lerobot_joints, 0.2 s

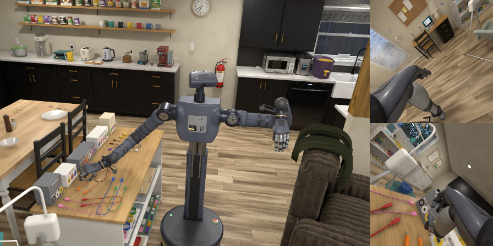R joints -13 42 17 96 -17 -47 51, 468 -656 119, 24 -54 -81, 68 -50 53, 7, tips 17 31 106, 18 63 108, 6 43 74, -10 40 66, -22 39 60. L joints 8 89 34 111 91 -95 20, 410 452 472, 0 0 -100, -100 0 0, 96, tips 15 12 123, 21 -106 124, 4 -106 125, -13 -107 122, -28 -104 102. Torso joints 801. Base. Camera 1817 118 1198, -90 -11 -42, -13 99 4
{"right_j1.pos": -12.7, "right_j2.pos": 41.8, "right_j3.pos": 17.1, "right_j4.pos": 96.0, "right_j5.pos": -16.8, "right_j6.pos": -47.0, "right_j7.pos": 51.0, "right_grip.pos": 7, "right_thumb_x.pos": 17.4, "right_thumb_y.pos": 31.1, "right_thumb_z.pos": 106.2, "right_index_x.pos": 18.0, "right_index_y.pos": 63.2, "right_index_z.pos": 107.9, "right_middle_x.pos": 6.0, "right_middle_y.pos": 43.1, "right_middle_z.pos": 73.7, "right_ring_x.pos": -10.0, "right_ring_y.pos": 40.2, "right_ring_z.pos": 66.3, "right_little_x.pos": -21.5, "right_little_y.pos": 39.4, "right_little_z.pos": 59.7, "left_j1.pos": 7.8, "left_j2.pos": 88.6, "left_j3.pos": 34.3, "left_j4.pos": 111.0, "left_j5.pos": 90.7, "left_j6.pos": -95.2, "left_j7.pos": 20.3, "left_grip.pos": 100, "left_thumb_x.pos": 15.0, "left_thumb_y.pos": 12.0, "left_thumb_z.pos": 123.1, "left_index_x.pos": 21.1, "left_index_y.pos": -105.6, "left_index_z.pos": 124.2, "left_middle_x.pos": 4.0, "left_middle_y.pos": -106.2, "left_middle_z.pos": 125.3, "left_ring_x.pos": -12.6, "left_ring_y.pos": -106.9, "left_ring_z.pos": 121.5, "left_little_x.pos": -28.2, "left_little_y.pos": -104.4, "left_little_z.pos": 102.2, "t1.pos": 801.1, "forward.pos": 0.0, "left.pos": 0.0, "turn_left.pos": 0.0}

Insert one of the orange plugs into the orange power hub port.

{"right_j1.pos": -14.6, "right_j2.pos": 42.4, "right_j3.pos": 22.1, "right_j4.pos": 94.9, "right_j5.pos": -8.2, "right_j6.pos": -55.0, "right_j7.pos": 63.2, "right_grip.pos": 7, "right_thumb_x.pos": 17.4, "right_thumb_y.pos": 30.9, "right_thumb_z.pos": 106.3, "right_index_x.pos": 17.9, "right_index_y.pos": 62.8, "right_index_z.pos": 108.0, "right_middle_x.pos": 6.0, "right_middle_y.pos": 43.1, "right_middle_z.pos": 73.8, "right_ring_x.pos": -10.1, "right_ring_y.pos": 40.4, "right_ring_z.pos": 66.5, "right_little_x.pos": -21.3, "right_little_y.pos": 39.4, "right_little_z.pos": 59.8, "left_j1.pos": 7.8, "left_j2.pos": 88.7, "left_j3.pos": 34.3, "left_j4.pos": 110.9, "left_j5.pos": 90.7, "left_j6.pos": -95.1, "left_j7.pos": 20.3, "left_grip.pos": 100, "left_thumb_x.pos": 15.0, "left_thumb_y.pos": 12.0, "left_thumb_z.pos": 123.1, "left_index_x.pos": 21.1, "left_index_y.pos": -105.6, "left_index_z.pos": 124.2, "left_middle_x.pos": 4.0, "left_middle_y.pos": -106.2, "left_middle_z.pos": 125.3, "left_ring_x.pos": -12.6, "left_ring_y.pos": -106.9, "left_ring_z.pos": 121.5, "left_little_x.pos": -28.2, "left_little_y.pos": -104.4, "left_little_z.pos": 102.2, "t1.pos": 800.5, "forward.pos": 0.1, "left.pos": 0.0, "turn_left.pos": 0.0}
